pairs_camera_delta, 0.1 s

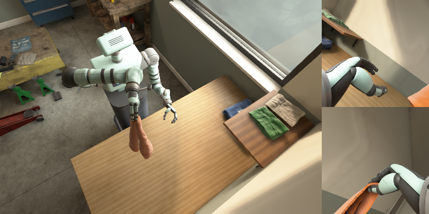R -110 48 724, 0 98 19, 4 19 -98, 0, tips 12 30 106, 19 40 105, 4 41 106. L 52 88 1155, -38 87 -33, -93 -34 16, 45, tips 13 -11 104, 18 -68 105, 3 -68 105. Base. Camera 1342, 3 -48 -88

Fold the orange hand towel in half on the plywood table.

R: position x=+0 y=+0 z=+0 grip=+1 thumb thumb_x=+3 thumb_y=+27 thumb_z=-11 index index_x=-4 index_y=-15 index_z=-7 middle middle_x=+0 middle_y=-8 middle_z=-4 | L: position x=+0 y=+0 z=+0 grip=-1 thumb thumb_x=+0 thumb_y=+0 thumb_z=+0 index index_x=+0 index_y=+0 index_z=+0 middle middle_x=+1 middle_y=+0 middle_z=+0 | base forward=+0 left=+0 turn_left=+0.0
